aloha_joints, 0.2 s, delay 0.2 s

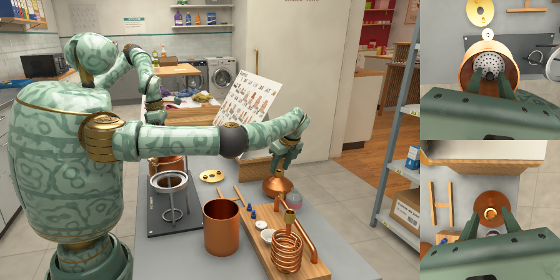R joints 99 34 -86 46 134 -100 -43, 671 -303 111, 3 29 -96, 100 -10 0, 50. L joints 138 13 -102 125 130 -78 94, 348 -7 211, 12 -8 -99, -58 -81 0, 34. Torso joints 222. Base. Camera -23 -925 582, 50 79 -36, 84 -54 -3
[2.400, 0.220, -1.779, 2.188, 2.268, -1.366, 1.642, 0.31, 1.727, 0.597, -1.502, 0.799, 2.336, -1.752, -0.752, 0.45, 0.222, 0.000, 0.000, 0.000]

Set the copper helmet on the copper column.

[2.472, 0.250, -1.724, 2.142, 2.414, -1.434, 1.588, 0.31, 1.693, 0.590, -1.494, 0.781, 2.312, -1.722, -0.783, 0.09, 0.222, 0.000, 0.000, 0.000]
